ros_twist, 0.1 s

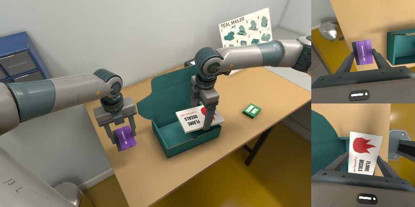R 553 -54 116, 0 0 -100, -100 8 0, 108. L 578 262 115, 0 0 -100, 6 -100 0, 71. Base. Camera 141 252 692, 68 -20 -71, -34 -94 -6

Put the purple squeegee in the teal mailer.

right_twist: {linear: {x: 0.012, y: 0.121, z: -0.001}, angular: {x: 0.01, y: 0.00, z: 0.32}}
right_gripper: {position: 0.106}
left_twist: {linear: {x: 0.001, y: 0.004, z: -0.002}, angular: {x: 0.00, y: 0.00, z: 0.00}}
left_gripper: {position: 0.069}
cmd_vel: {linear: {x: 0.000, y: 0.000}, angular: {z: 0.00}}
